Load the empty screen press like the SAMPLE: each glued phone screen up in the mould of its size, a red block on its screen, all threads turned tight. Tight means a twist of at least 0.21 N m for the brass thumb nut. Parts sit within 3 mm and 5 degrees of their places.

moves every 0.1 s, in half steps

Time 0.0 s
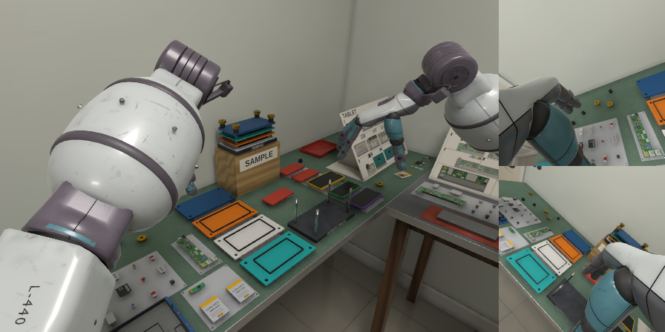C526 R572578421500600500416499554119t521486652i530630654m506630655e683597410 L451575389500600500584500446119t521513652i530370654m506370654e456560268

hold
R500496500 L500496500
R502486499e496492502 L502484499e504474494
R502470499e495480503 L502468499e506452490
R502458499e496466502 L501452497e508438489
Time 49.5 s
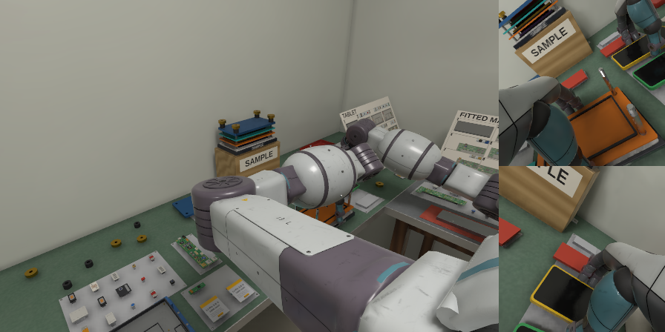C526 R574645521500600500439500579073t521512653i534605655m509605655e670614422 L556643456498600500567501426107t521506654i534379655m509378655e485577362

R500476500t501519499i499492500m500491499 L499476498t500501500i500499500m500499500
R497462495 L499462498t500502499i500496500m500496500
R492456484500498500500t501515498i500491499m500491499 L496454496t500503499i500498501m500495500
R480446465499498498500t499491501i501499500m500500501 L482444487t500503499i500497500
R471444447499498498500 L468438476t501503500e459474480
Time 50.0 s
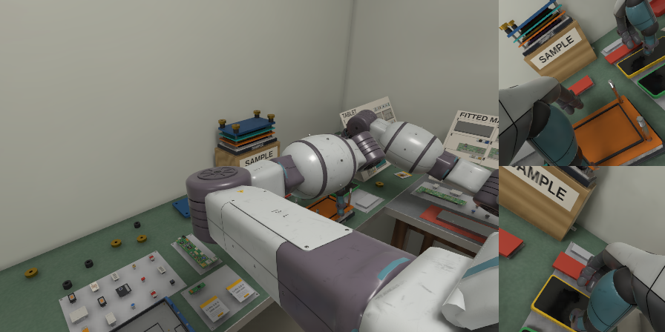C526 R573635518501600500438500579044t522530652i533595654m509595654e670611423 L554633455498600500567502426114t521508653i534374655m509373655e483571362

R477462460 L473460478
L488486490
R500498500
hold
Lt500501500
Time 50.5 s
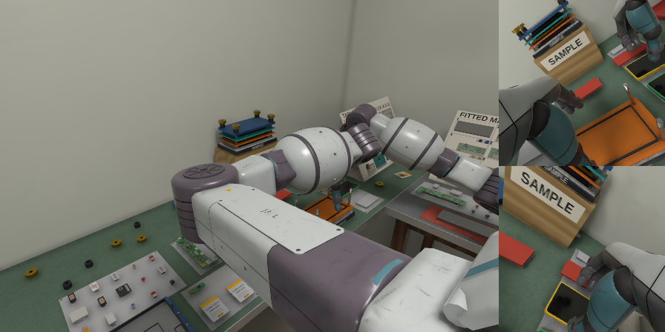C526 R570630512501600500438501578058t521519653i534597655m509598655e671610424 L551628452498600500567501426117t522511653i534374655m509373655e479570360

hold
hold
R502506504t500496500i500503500m500503500 L496496496
R508516512 L488490490
R516530523500502500500i500503500 L477474480
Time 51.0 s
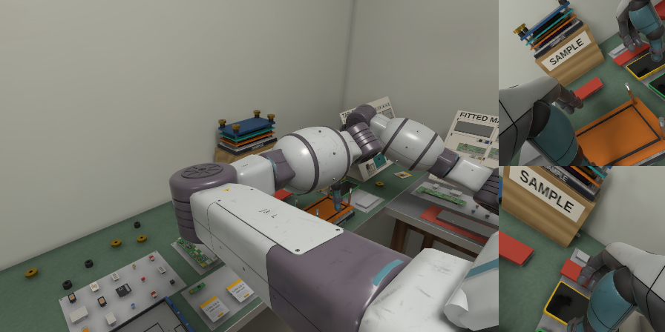C526 R570631513501600500438501578063t521516653i534599655m509600655e671611423 L550627451498600500567501426118t522511653i534374655m509373655e477569359

R522540534501504502500 L463460472
R521542532 L450458458
R514538522 L438466448499502498500
R506530512 L433490438e430500437
R502524504500502500500 L428516429e430514428
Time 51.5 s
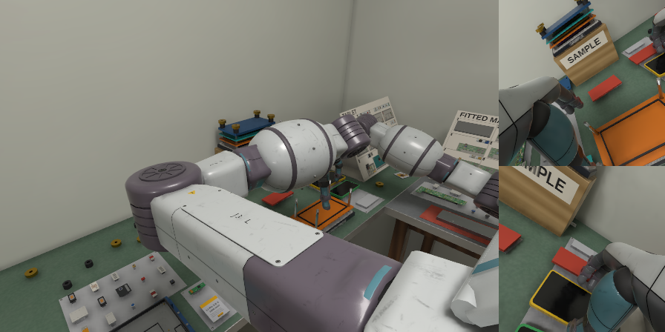C526 R575641520500600500439500579065t521515653i534601655m509600655e670613422 L536619439499600501566501425118t522511653i534374655m509373655e463565348

R500514500 L430536423e432522422
R500506500 L433546424
L437552424499500498500
L440552425499502498500
Rm500501500 L445550431
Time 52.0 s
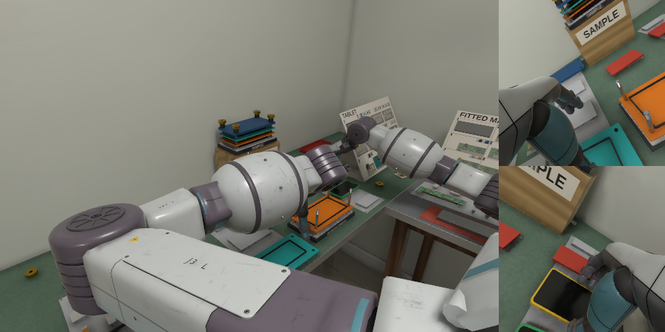C526 R574643520500600500440500580065t521515653i534601655m509600655e671614422 L519631419500600501566501425118t522511653i534374655m509373655e446570326

L452540441
L466532455
L479522472
L489512488
hold
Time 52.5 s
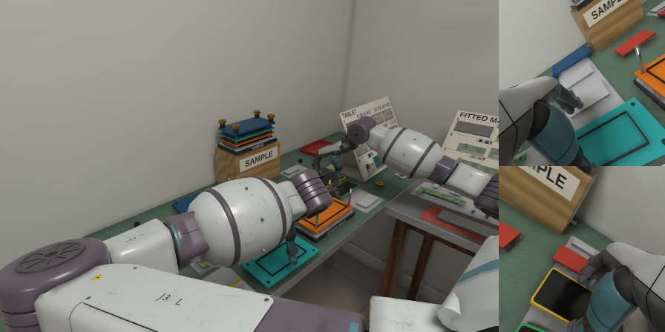C526 R575643520500600500440500580065t521515653i534601655m509601654e671614422 L511638409500600501565501424118t522511653i534374655m509373655e440573314

hold
hold
hold
R500504500t501497500i499502500m500503500
R500506500t501494500i499507500m500507500
R500508500t500493500i500510500m500510500
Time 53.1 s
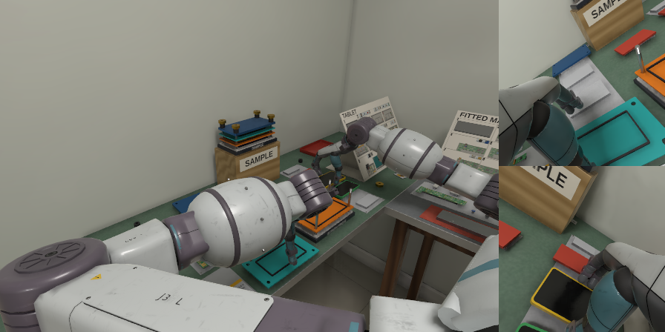C526 R575644520500600500440500580074t521511653i533606655m509606654e671614421 L511638409500600500565500424118t522511653i534374655m509373655e440573314

R501506502i500508500m500507500
R500506500t500497500i500502500m500501500
R500504500t500497500i500499500
R500504500i500498500
hold
hold
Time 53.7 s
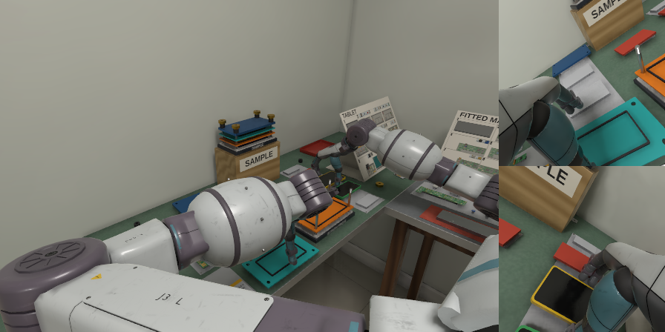C526 R575645520500600500440500580082t521507654i533609655m509609654e670614421 L511638409500600500565500424118t522511653i534374655m509373655e440573314

Rt500502500i500497500m500497500
R502502499500498500500t500506500i500494500m500493500
Rt500509500i500491500m500490500
Rt500510500i501500500m500499500
Rt500503500i501500500m500500499
Rt500509500i500497500m500497499
Rt501514499i499491500m500491499
Rt501515499
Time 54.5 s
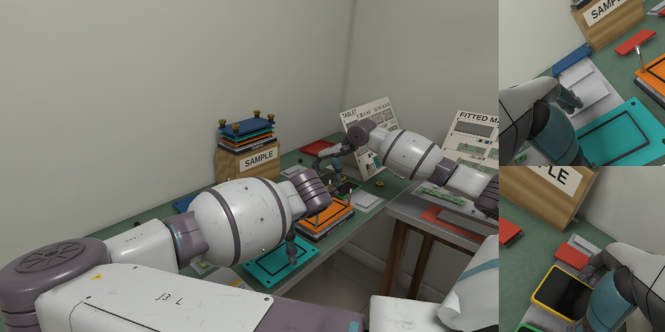C526 R575645520500600500439500579071t521513654i534604655m509604654e671614421 L511638409500600500565500424118t522511653i534374655m509373655e440573314

Rt501517499i499490500m499489499
R500496500i499490499
R500488500
R499476498t501518498
R496462493
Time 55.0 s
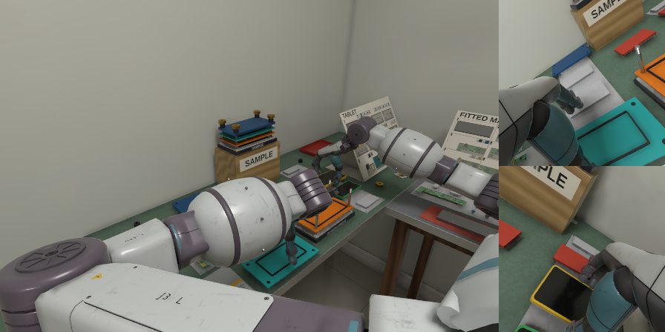C526 R575642520500600500439500579071t522512654i533603654m509603655e671613422 L511638409500600500565500424118t522511653i534374655m509373655e440573314

R492452484
R480444465501498497500
R470440446
R463434431499498498500
R460432426498498496500
